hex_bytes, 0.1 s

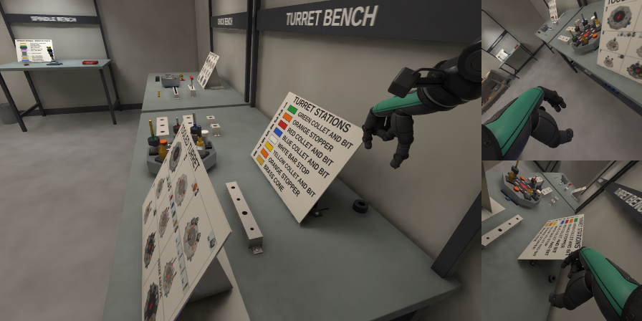R 281 209 410, 12 99 7, -24 -4 97, 37, tips 15 11 125, 15 83 125, 6 44 74, -10 40 66, -22 39 59. L -459 232 237, -1 100 -2, 16 -1 -99, 43, tips 15 -17 125, 24 -76 125, 6 -76 125, -10 -41 66, -22 -39 59. Base. Head -8 22. Camera 490, 1 50 87, 100 -2 0

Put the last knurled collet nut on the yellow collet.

78382991A7E77CB823B897F375B80C7F489480C8007F382480080082680D7F381A8008008008008008008C7800800800800800800800800800800800800800800800800800800800800
